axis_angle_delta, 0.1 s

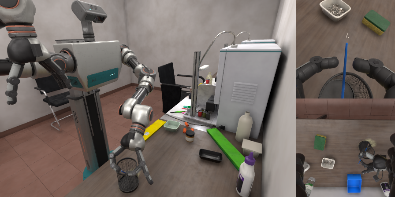R 345 -453 409, 0 0 -100, 0 100 0, 126, tips 0 -75 145, 23 74 147, 0 74 147, -23 74 147. L 564 -389 116, 12 -82 -56, -95 -26 17, 19, tips 0 19 129, 23 -99 133, 0 -17 131, -23 -99 133. Base. Camera 848 -655 538, -49 79 -37, 86 51 -5

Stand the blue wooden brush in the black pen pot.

right position: 0.0 0.0 0.0; thumb: 0.0 0.0 0.0
left position: 0.0 0.0 0.0; gripper: 1.0; thumb: 0.0 -0.5 0.0; index: 0.0 -0.5 -0.5; middle: 0.0 0.5 0.0; ring: 0.0 -0.5 -0.5
base: 0.0 0.0 0.0
